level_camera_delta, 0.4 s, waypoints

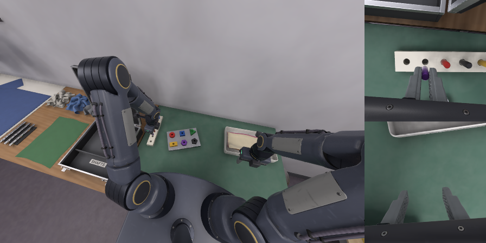R 316 622 190, 0 100 0, 97 0 -24, 54. L -198 690 413, -20 98 4, 25 1 97, 11. Base. Head 14 54. Camera 1578, 0 81 58, 100 0 0

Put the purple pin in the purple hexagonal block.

R501500500 L650487464501499499489 B500500500 E500499
